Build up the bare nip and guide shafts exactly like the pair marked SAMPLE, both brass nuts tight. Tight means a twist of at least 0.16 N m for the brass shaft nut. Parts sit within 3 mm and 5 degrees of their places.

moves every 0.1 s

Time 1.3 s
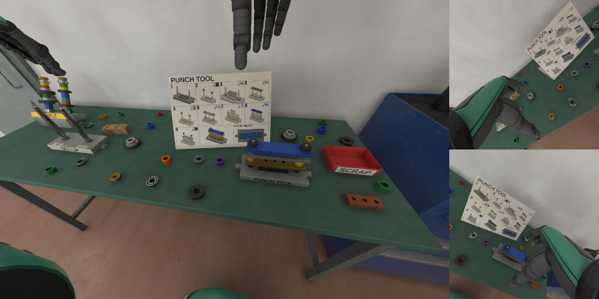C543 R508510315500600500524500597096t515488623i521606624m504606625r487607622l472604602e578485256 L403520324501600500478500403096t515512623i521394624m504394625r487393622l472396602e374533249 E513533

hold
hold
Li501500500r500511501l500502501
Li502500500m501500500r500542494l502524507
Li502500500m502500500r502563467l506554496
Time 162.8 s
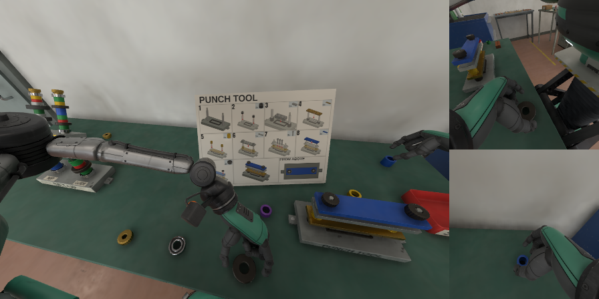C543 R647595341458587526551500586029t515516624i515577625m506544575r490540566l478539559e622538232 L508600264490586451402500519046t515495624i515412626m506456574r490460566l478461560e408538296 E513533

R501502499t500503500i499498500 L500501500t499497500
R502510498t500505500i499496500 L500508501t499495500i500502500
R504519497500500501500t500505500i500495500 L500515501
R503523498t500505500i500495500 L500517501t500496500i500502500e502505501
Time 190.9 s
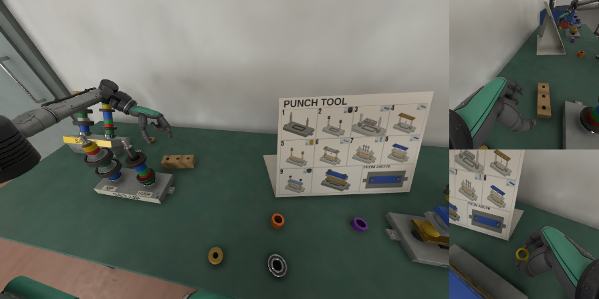C543 R658600299450587501501500600015t515526624i515569625m507544564r490541558l479541552e625545219 L434586361523587455411500455040t515491625i515416625m506457574r490460566l479460559e401537292 E513533

hold
Rr500502499
hold
R497489504500497500500
R490469510500492500500e499489510
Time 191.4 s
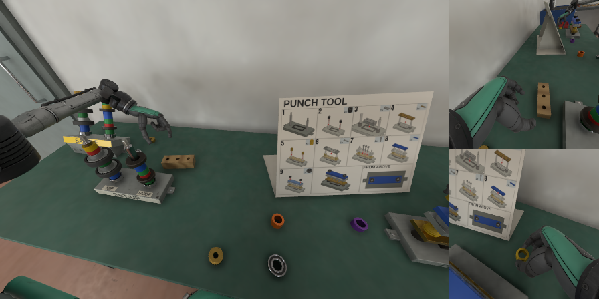C543 R658598300450587500500500600015t515527624i515569625m507545564r490543557l479542552e625545219 L434586361523587455411500455040t515491625i515416625m506457574r490460566l479460559e401537292 E513533

R483453516500488500500
R478449518500486500500
R474452518500486500500i502490498
R471454517500486500500t500510498i502489497l500500499
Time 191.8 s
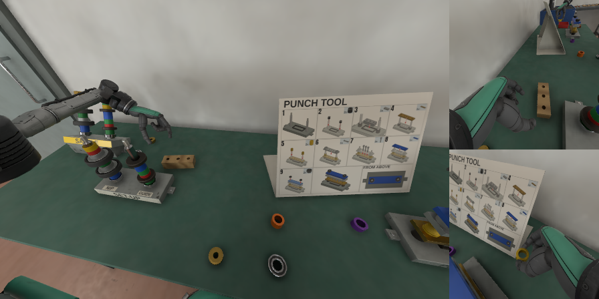C543 R649579307451587491481500598015t515527624i515568625m507545564r490543557l479542552e624539227 L435586361523587455411500455040t515491625i515416625m506457574r490460566l479460559e401537292 E513533

R467456516500485500500t501512497i502487496m500500499
R462459515500485500500t501514496i502486496r499501499 L500499500
R458464514500489500500t501512497i501489497e499487507
R455468512t501508499i501493499
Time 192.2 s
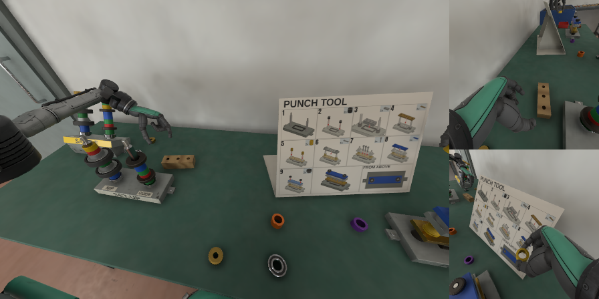C543 R634562313454587482462500593015t515526624i515567625m507545563r490543556l478542551e622534232 L434586361523587455411500455040t515491625i515416625m506457574r490460566l479460559e401537292 E513533

R453472510500501501500t501509498
R450476509500503501500t501511498i502490498
R448480508500504501500t501512497i502487497
R446483507500504500500t501510497i501489497
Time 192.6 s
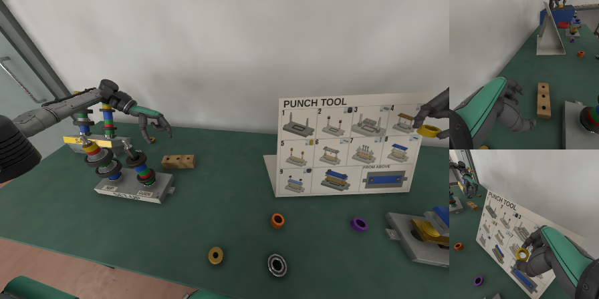C543 R613552317453587483465500594015t515527624i516568625m507545563r490543556l478542551e624533227 L434586361523587455411500455040t515491625i515416625m506457574r490460566l479460559e401537292 E513533

R446487506500504500500t501511497i501488497
R445490505500503501500t501513496i501486496
R445493504500503501500t501516496i502485496e500496500
R444495504500503501500t501517495i502483495e499495503
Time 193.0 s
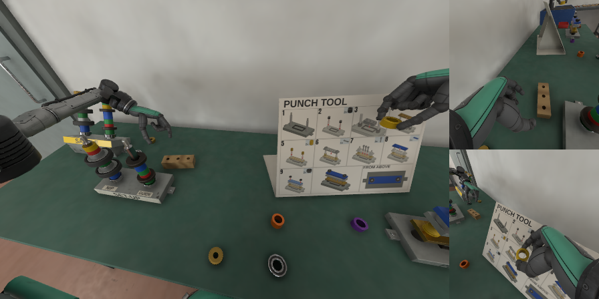C543 R590547320453587484469500595014t515527624i515567625m507545563r490543556l478542551e624532225 L434586361523587455411500455040t515491625i515416625m506457574r490460566l479460559e401537292 E513533

R444494504500503500500e498495507
R444495503500503500500t501514497i502486496
R444495503500503501500t501509498i502491498
R445495504501503501500t501507499i502493499
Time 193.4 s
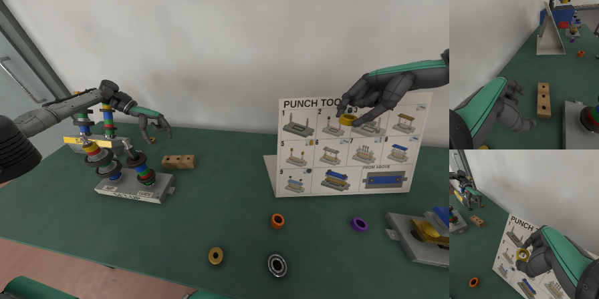C543 R566545322452587486473500596015t515526624i515567625m507545563r490543556l478542551e623531230 L435586361523587455411500455040t515491625i515416625m506457574r490460566l479460559e401537292 E513533

R445495504501503500500
R444495503500503500500m500500501e491490522
R444495503500503500500i500492498r500499500
R444495503500504500500
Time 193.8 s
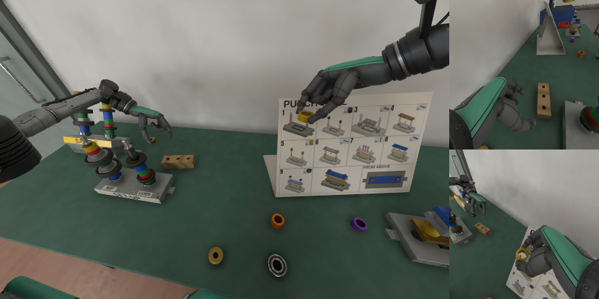C543 R543543324452587489477500597015t515526624i516568626m507545563r490543556l478542551e619527239 L435586361523587455411500455040t515491625i515416625m506457574r490460566l479460559e401537292 E513533

R444496503500504500500
R444497503500503501500
R444499502500503501500e477487530
R444499502500503500500e473484530
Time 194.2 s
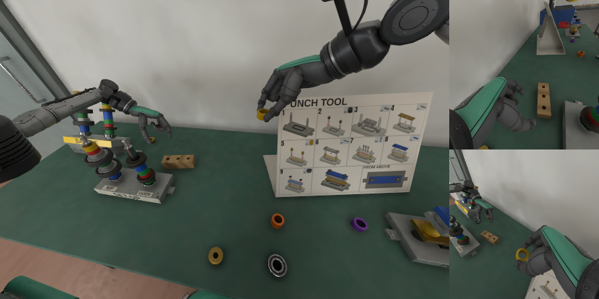C543 R522542325451587490481500598015t515526624i515568625m507545563r490542556l478542551e611523252 L435586361523587455411500455040t515491625i515416625m506457574r490460566l479460559e401537292 E513533

R444500501500503500500t500509498i501492498e471486529
R444501500501503500500e468487528
R444503500501501500500t501511498i502490498r500501500e464489528
R444503500500498500500t501512497i502488497m500500499e461492527
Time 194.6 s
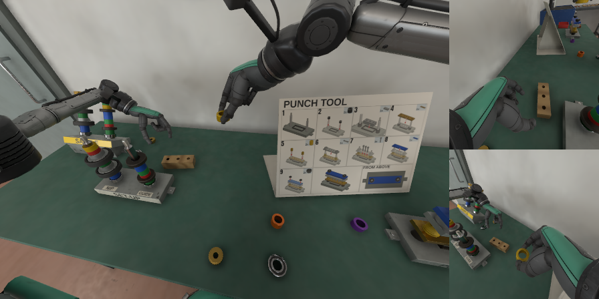C543 R495543326451587493485500599015t515526624i515568625m507545564r490543556l478542551e597517265 L435586361523587455411500455040t515491625i515416625m506457574r490460566l479460559e401537292 E513533

R444504501500495501500t501514496i502486496e460497525
R444504500501494501500t501515496i502485496e458496522
R444507498500494500500t502517495i503483495
R445507498500494500500
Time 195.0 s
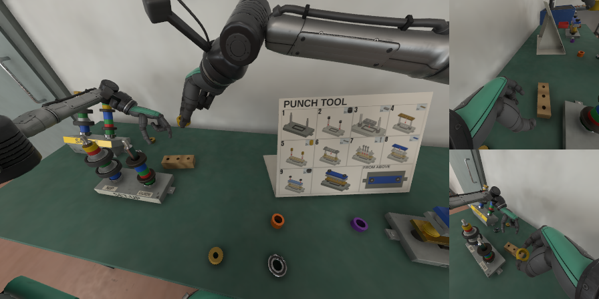C543 R471545326452587488477500597014t515527624i515567625m507545563r490543556l478542551e579515274 L435586361523587455411500455040t515491625i515416625m506457574r490460566l479460559e401537292 E513533

R445507499500494501500i502483495
R445509498501495501500e453503511
R451509498501495501500e458503507
R461507498501496500500e465504504
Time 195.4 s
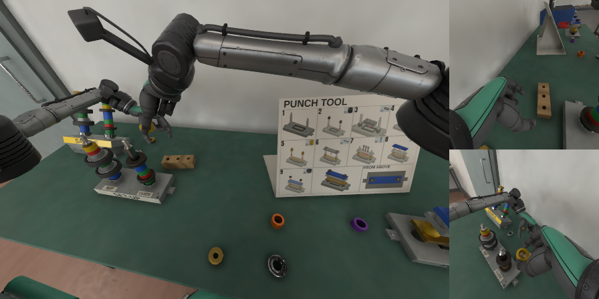C543 R451548325453587485470500595014t515527624i515567625m507545563r490543556l478542551e559517279 L435586361523587455411500455040t515491625i515416625m506457574r490460566l479460559e401537292 E513533

R476505499500498500500e477503502
R490501500500499501500
Rt501511498i502488497r500500499
R501499500t500506499i501493498
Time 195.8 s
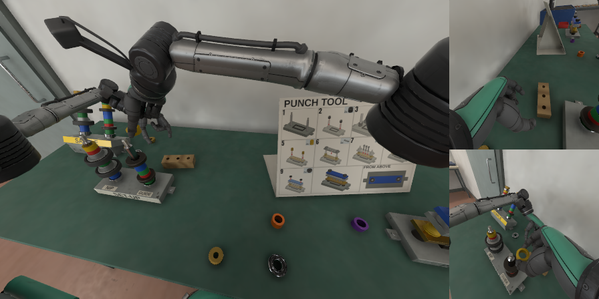C543 R442550325453587483467500594014t515527624i515567625m507545563r490543556l478542551e553518280 L435586361523587455411500455040t515491625i515416625m506457574r490460566l479460559e401537292 E513533

hold
Rt501508498m500500501r500500501 Li500498500m500500501
Lt500505501i502493501m500499512
Lt500512501i505486501m499488533
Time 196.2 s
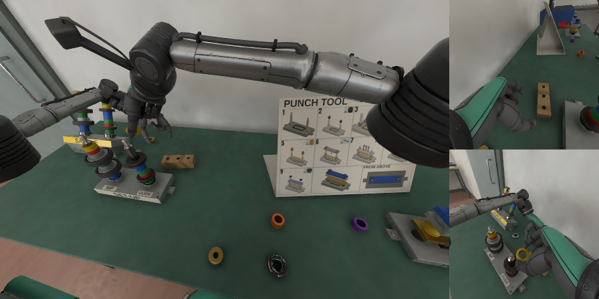C543 R442550325453586483467500594015t515526624i515568625m507545563r490543556l478542551e554518280 L435586361523587455411500455042t515493625i516413626m506457578r490460566l479460559e401537292 E513533

Lt500517499i506483499m499458546
Lt500515498i506487498m500446537
Li504493498m501456517
Lm501473502
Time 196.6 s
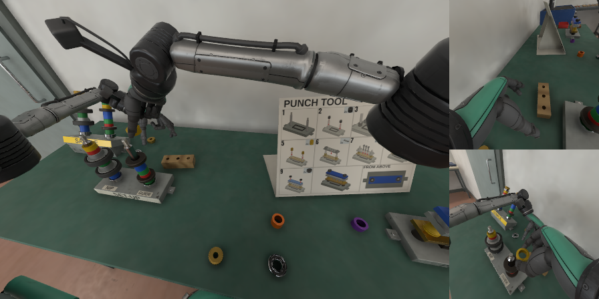C543 R442550325453586483467500594015t515526624i515568625m507545563r490543557l478542551e553518280 L434586361523587455411500455095t515511624i523395625m505406627r490460566l479460559e401537292 E513533

hold
hold
hold
hold
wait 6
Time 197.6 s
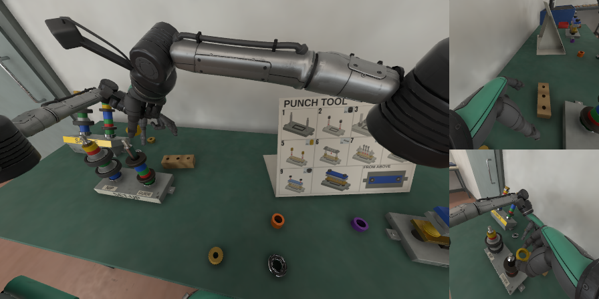C543 R442550325453586483467500594015t515526624i515568625m507545563r490543557l478542551e554518280 L435586361523587455411500455096t515512623i524395624m506393625r490460566l479460559e401537292 E513533

R490501496 L488503500505501503500t500494501i500506501m500502500
R481503492 L476507500510502505500t500488501i500511501m500508500
R480505491 L466510500514503506500t500485501i500514501m500512500
R486507494t499507499l500500501 L462512501515504507500t500488500i500512500m500511500
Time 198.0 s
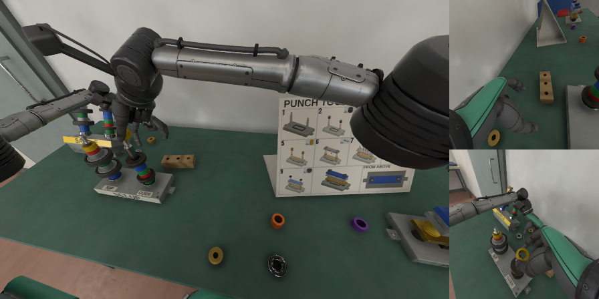C543 R436551322453587483467500594015t515526624i515568625m507545563r490543557l478542551e549518280 L424590362515594468409500458077t515498625i523408626m506403625r490460566l479460559e397537288 E513533

R494512498 L461512501516504507500t500488500i500512500m500512500e484497485
R498517499 L462512501516505507500t500494500i500504500m500512500
R500517500 L461513501517505507500t500495500i500504500m500506500
R500517499t501508498 L463516500516504506500t500494500m501500500
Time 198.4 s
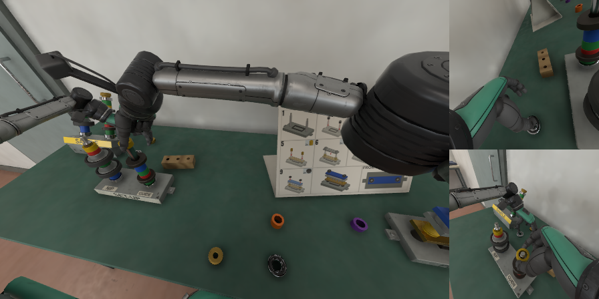C543 R435558322453586483467500594015t514526625i515568625m507545563r490543557l478542552e547521280 L407596363503600491406500465059t515489624i523416626m506415626r490460566l479460559e390537282 E513533

R500522500 L472518500512503504500t500499500m500502500
R500527500 L484519500507502503500t500497500i500502500m500504500
R501524500 L494512501t500491499i500505500m500508499r500500498l500500498
R501517500 Lt500501500i501500500m500501500r500500501l500501501
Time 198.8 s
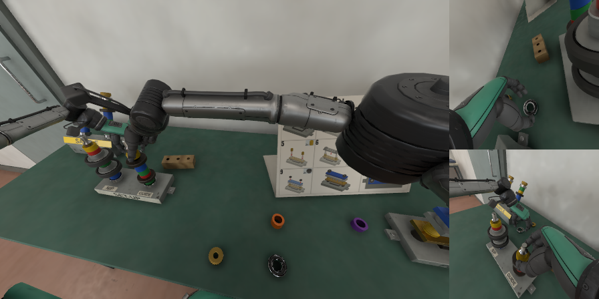C543 R435568322453586483467500594015t514526624i515568625m507545563r490543557l478542552e548525281 L400602364500600500406500467047t515482624i523420626m506420625r490460565l479460558e388539279 E513533

R501508500 Li500499500m500499500r500500501
L500499499r500500501
Lt500503500
hold
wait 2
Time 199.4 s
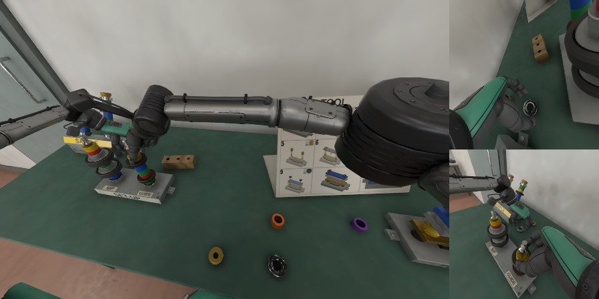C543 R435570322453586483467500594015t515526624i515568625m507545563r490543557l478542552e548526281 L400602364500600500406500467055t515489624i523418625m506418625r490460566l479461560e388539279 E513533

Rt500504499i500496499 L501506500t500495500i500505500m500505500
R503499501t499500500i500499500 L501512500501500500500
R515495505t500499500i500501500 L500515501t500495500i500505500m500505500
R529492509t500498500i500501500 L500512501t500496500i500505500m500505500
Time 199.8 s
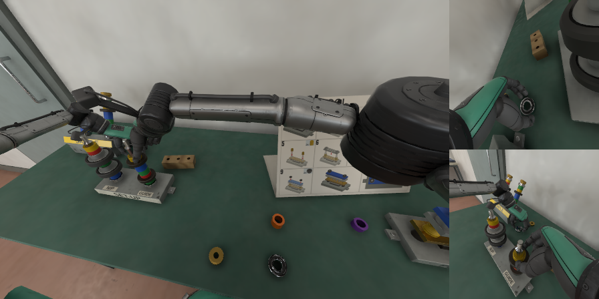C543 R439569323453587484467500594017t515525624i515568625m507545564r490543557l478542552e550526281 L400607364500600500406500467045t515484624i523424626m506423625r490460566l479461560e388540279 E513533

R544490509500502500500t500498500i500502500 Lt500496500i500505500m500505500
R553491506500504500500t500492500i500508500m500499505r500499502l500500502 Lt500496500i500505500m500505500
R557492502500505500500m500500506r500497504l501498505e552493491 Lt500496500i500505500m500505500
R557495500500505500500m500500506r500499504l500499503e552493487 L500500499t499500500i500506500m500505500
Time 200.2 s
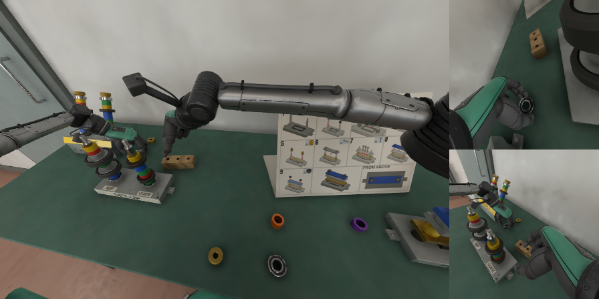C543 R460565326452586487472499596027t515518624i515576625m507544569r490541560l478540555e569525279 L400608364500600500406500467037t515481625i524429626m506428626r490460566l479461560e388541279 E513533

R557495499500505499500m500500505r500500502 Lt500495499i500502499m500502499l500500499
R557495499500506499500m499499504r500500502l501499503 Lt501485497i499505498m500505498r500500497l501499498
R557495499499506500500m499499503r500500502 Lt502476495i499508498m500508497l501500497
R557496499499505500500l501499503e544499474 Lt502476494i499510498m500510497r500500497l501500497
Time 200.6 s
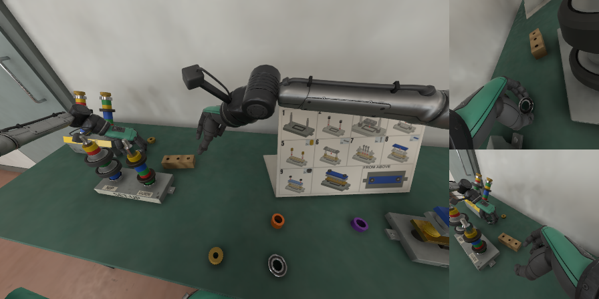C543 R481564325451587491480499598028t515517624i515577625m506543573r490541562l479539558e589524272 L400608364500600500406500467035t515479624i523430625m506429625r490460564l479461558e388541279 E513533

R558496499500505500500m500500501r500500502l500500502e541498471 Lt502476494i499512497m500511496r500500497l501500497
R557495499500506500500r500500502 L500497500m500512496r500500497
R557495500500506499500 L501487499t502481496i499510498m499510497r500500497l500500498
R557495500499505499500r500499501 L504473499500501500500t502484497i499508499m499508498r500500497l500500498
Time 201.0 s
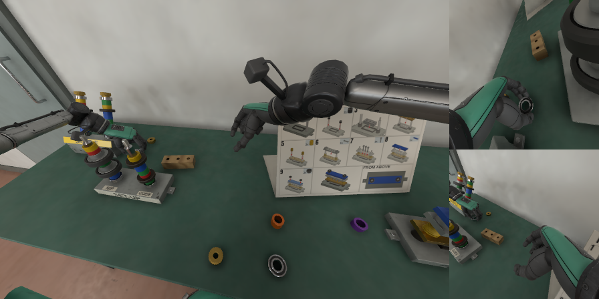C543 R508562325450587496489499599028t515517624i515577625m506543574r490541565l478539560e606525258 L401605364500600500406500467034t515479624i524430625m506429625r490460560l479461554e388540279 E513533

R557495499499505500500r500499501e530503464 L511462496500507500500l500500498
R557496499500506500500e526502463 L517457492500514500500t502482496i499509498m500509497r500499497l500499498e499485499
R557495499500506500500e523504463 L518457487500518500500t502480495i498510497m500510497
R557495500500506500500e520504463 L516458485500518500500t502477494i498511497m500511496l500499499
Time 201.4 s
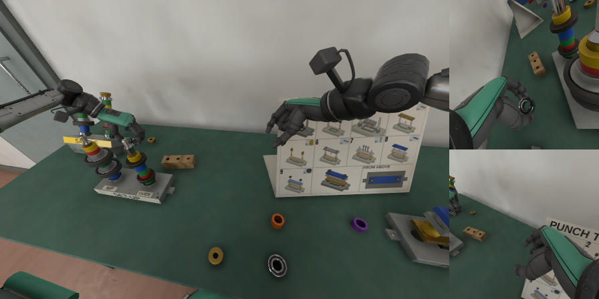C543 R532560325450586499498499600028t515517624i515577625m506543574r490540566l478539560e617526243 L407587360500600501401500486034t515479624i524430625m506429625r490459557l479460552e386535278 E513533

R557496500499506499500 L509463481499518500500t502476494i498512497r499499499l500499499
R556495500500505499500 L504464480499518500500m500511496
R556495500500505500500 L499466478500518500500r500499499l500499499
R557495500500506500500 L497467476500518500500
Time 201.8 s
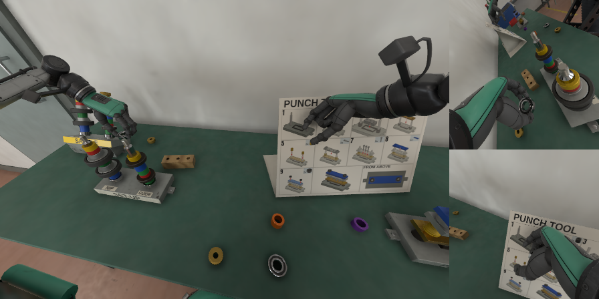C543 R556558325450586503506500600028t515517624i515577625m506543574r490540566l478539560e623529228 L409572352500600501401500512034t515479624i523430625m506429625r490458556l478459551e385531276 E513533

R557496499500506500500 L497467475499519500500
R557495499500506500500 L497466475499519500500r499498499
R557495500500506500500e503500480 L498465475499518500500
R556495500500506499500e502500483 L498465475499517500500
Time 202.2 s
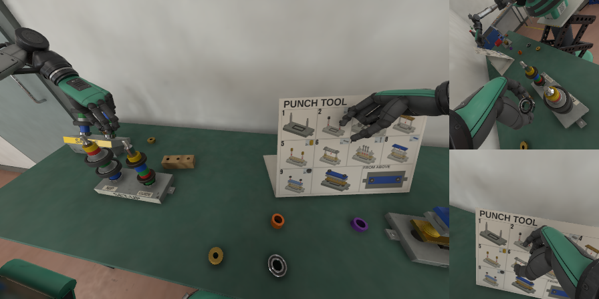C543 R578556325450586507514500599028t515517624i515577625m506543574r490540566l478539560e626531218 L408560342500600501406500535034t515479624i523430625m506429625r490457556l478458551e384529274 E513533

R551496499500505499500e502500487 L499472479499514500500e498489496
R546497499500505500500e501501490 L500480485499511500500
R546496501500505500500 L500486490499508500500
R551496500500505500500 Le501487496
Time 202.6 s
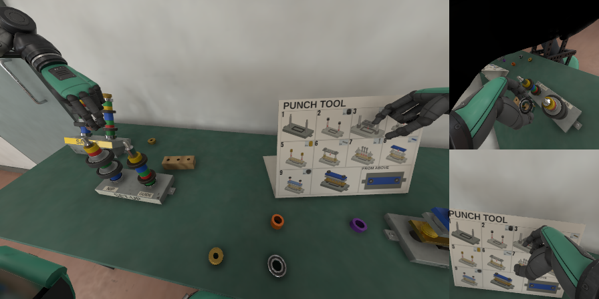C542 R599556325451586511521500598028t515517624i515577625m506543574r490540566l478539560e626532213 L408551336500600500414500550034t515479624i523430625m506429625r489457555l478458551e384525273 E513533

R555496500500506500500 L499498498
R557495500500506500500
R556495500500506499500
R556495500500506499500
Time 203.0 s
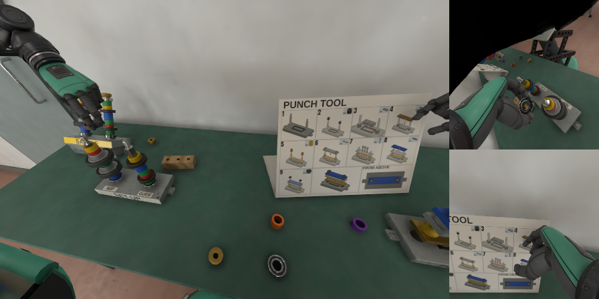C543 R622554325452586515529500596028t515517624i515577625m506543574r490540566l478539560e626532213 L407550335500600500414500551034t515479624i523430625m506429625r489457555l478458551e384523272 E513533

R556496500500506500500 L500500500
R557496500500506500500e499495514
R552496500500506500500e498493516
R542495500500505499500
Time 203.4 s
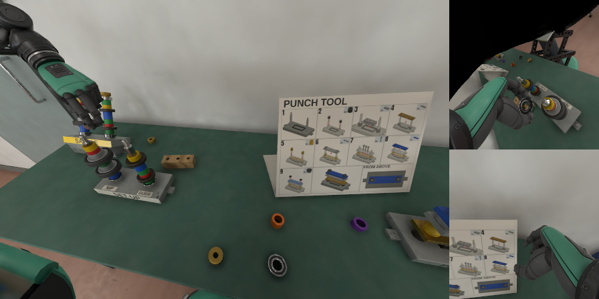C543 R648551324453586519538500593028t515517624i515577625m506543574r490540566l478539560e625529218 L407550335500600500414500551034t515479624i523430625m506429625r489457555l478458551e384523272 E513533

R527497499500503499500
R512499499
hold
R500499500
hold
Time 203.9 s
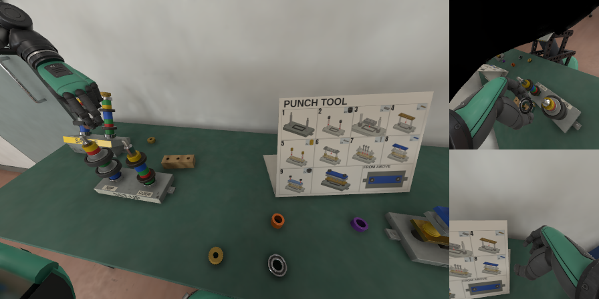C543 R653551324454587520539500592028t515517624i515577625m506543574r490540566l478539560e625529222 L407550335500600500414500551034t515479624i523430625m506429625r489457555l478458551e384523272 E513533

hold
R500500500 L494501491e495499490
L489502483e490501481
L488503480e490501480
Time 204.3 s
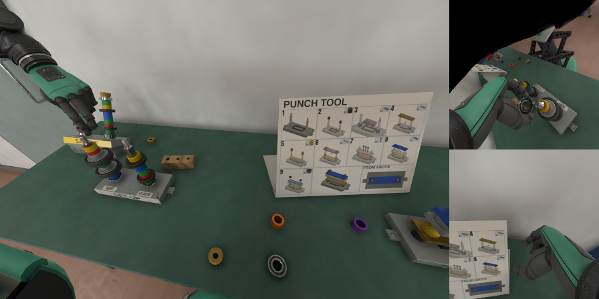C543 R653551324454587520539500592028t515517624i515577625m506543574r490540566l478539560e625529221 L405551332500600500414500551034t515479624i523430625m506429625r489457555l478458551e382523268 E513533

L490504484e492502484
L495508491
L498511496
L499515498
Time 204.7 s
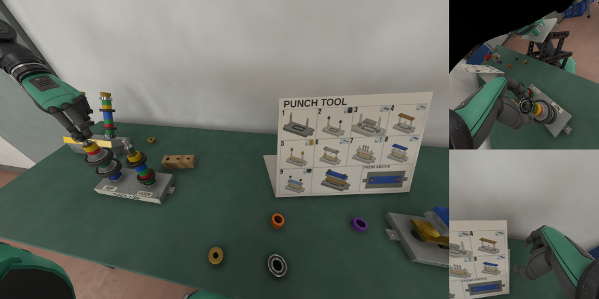C543 R653551324454587520539500592028t515517624i515577625m506543574r490540566l478539560e625529222 L402554327500600500414500551034t515479624i523430625m506429625r489457555l478458551e379525264 E513533

L500514499
L500512500
L500508500
L500504500
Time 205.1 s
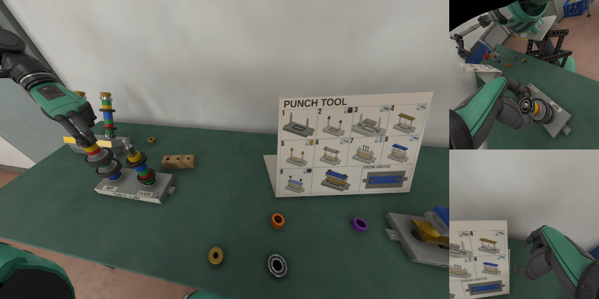C543 R653551324454587520539500592028t515517624i515577625m506543574r490540566l478539560e625529222 L402559327500600500414500551034t515479624i523431625m506430625r489457555l478458551e378527263 E513533

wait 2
Lt501488498i500505499m500505499
L500500500t499500500i500501500m500501500
L500497500t500501500i500499500m500499500
L500493500t500501500i500498500m500498500
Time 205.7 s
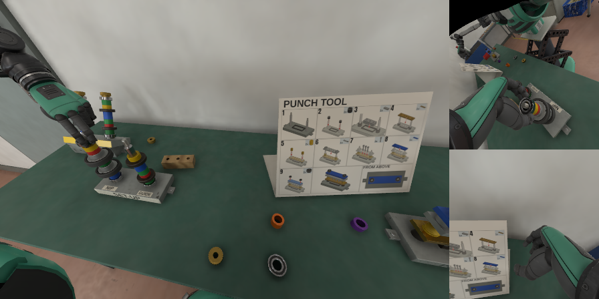C543 R653551324454587520539500592028t515517624i515577625m506543574r490540566l478539560e625529222 L402558327500600500414500551038t515482625i524429626m506428625r489457555l478458551e378526263 E513533

L500489500501500501500t500501500i500498500m500498500
L501488499502500502500t500502500i500497500m500498500
Li500496500m500497500r500501502l500501501
L500497499t500501500r501504503l501503503
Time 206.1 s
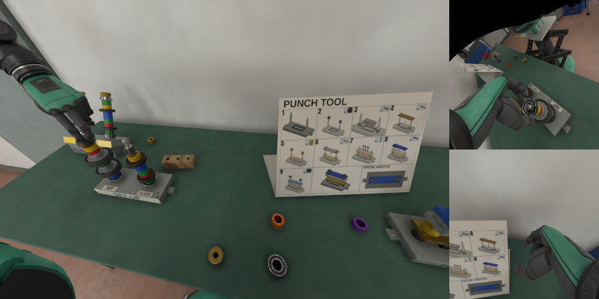C543 R653551324454587520539500592028t515517624i515577625m506543574r490540566l478539560e625529222 L402555327498600502414497551042t515483625i524426626m506426625r489457556l478459551e378526263 E513533

Lr500501505l501502505
Lt500499500r500501504
L500500500r500500506l500500502
Lr500501505l500499503
